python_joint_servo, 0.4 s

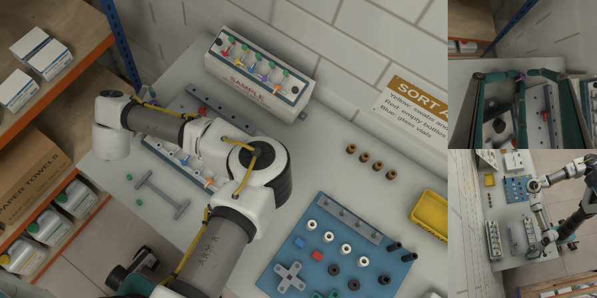R joints 81 2 -108 95 -149 67 -30, 547 207 20, 66 26 -71, 66 -66 38, 26, tips 0 -19 199, 17 9 199, -17 10 199. Torso joints 489. Base. Camera 191 -249 1006, 32 20 -92, 54 -84 0
arm.servo_j([1.410, 0.037, -1.890, 1.659, -2.609, 1.176, -0.518])
arm.gripper.move(0.026)
arm.move_thumb(0.000, -0.019, 0.199)
arm.move_index(0.017, 0.009, 0.199)
arm.move_middle(-0.017, 0.010, 0.199)
torso.move(0.489)
base.move(0.000, 0.000, 0.000)

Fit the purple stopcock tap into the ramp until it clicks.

arm.gripper.move(0.000)
arm.move_thumb(0.000, -0.010, 0.198)
arm.move_index(0.008, 0.004, 0.197)
arm.move_middle(-0.005, 0.003, 0.197)
